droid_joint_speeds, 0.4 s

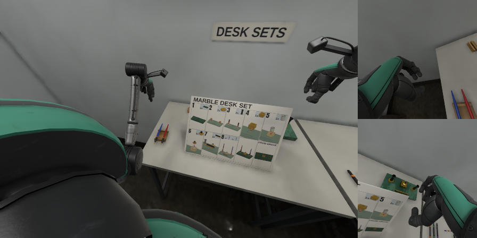R joints 68 13 -32 76 28 -95 23, 629 -110 334, 0 -1 -100, 100 9 0, 26, tips 16 18 107, 16 76 108, 6 43 75, -10 40 66, -22 39 60. L joints 23 17 28 110 -2 -99 9, 450 500 212, 2 2 -100, -75 -66 -3, 24, tips 15 -27 124, 24 -66 126, 7 -66 125, -10 -40 66, -21 -40 59. Torso joints 361. Base. Head 35 42. Camera 81 48 574, 59 43 -68, 57 -82 -2

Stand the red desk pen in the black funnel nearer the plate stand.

[0.00, 0.00, 0.00, 0.00, 0.00, 0.00, 0.00, 0.72, 0.000, 0.000, 0.000, 0.000, 0.000, 0.000, 0.000, 0.000, 0.000, 0.000, 0.000, 0.000, 0.000, 0.000, 0.000, -0.11, 0.11, -0.05, -0.17, 0.59, -0.03, -0.76, 0.75, 0.000, 0.000, 0.000, 0.000, 0.000, 0.000, 0.000, 0.000, 0.000, 0.000, 0.000, 0.000, 0.000, 0.000, 0.000, 0.000, 0.000, 0.000, 0.000, 0.00, 0.00]
